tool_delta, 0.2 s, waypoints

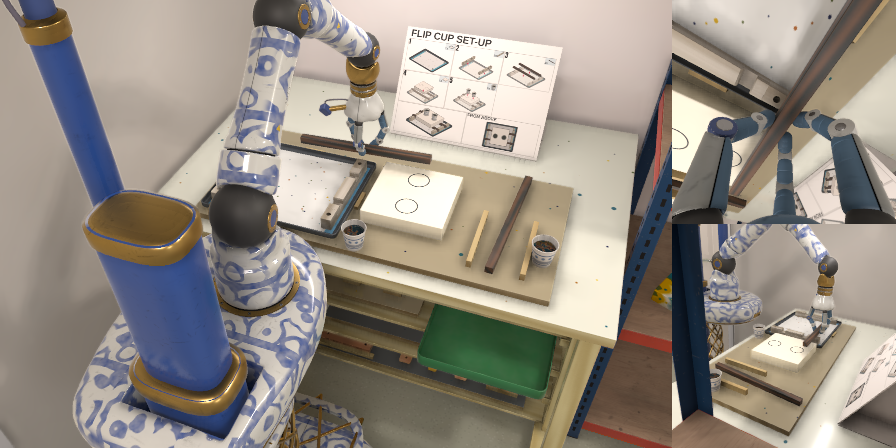R 31 901 1264, 1 100 1, 35 -1 94, 21, tips 0 -20 146, 15 10 145, -15 10 145. Base. Camera 995, -3 67 74, 100 4 0

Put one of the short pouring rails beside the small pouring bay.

R552482499501500501485t500505498i497497499m503497498 B500500500
